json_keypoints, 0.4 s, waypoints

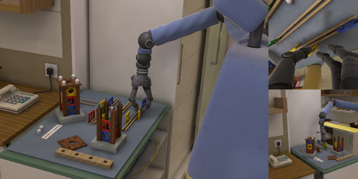R 702 -345 67, -8 19 -98, -37 -92 -15, 31, tips 0 -15 177, 15 57 178, -15 21 178. Base. Camera -287 1128 930, 53 -75 -39, -81 -58 4
{"arm": {"points": [711.8, -368.6, 184.3, 711.2, -321.9, 70.8, 692.4, -368.6, 63.2], "thumb": [0.0, -14.5, 176.7], "index": [15.2, 56.7, 177.8], "middle": [-15.2, 20.9, 178.0]}, "base": [0.0, 0.0, 0.000]}

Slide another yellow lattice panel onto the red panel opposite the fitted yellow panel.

{"arm": {"points": [712.2, -368.6, 184.0, 709.7, -325.0, 70.0, 693.4, -366.4, 63.4], "thumb": [0.0, -11.5, 176.7], "index": [15.2, 56.9, 177.7], "middle": [-15.2, 8.9, 177.0]}, "base": [0.0, -0.2, -0.001]}
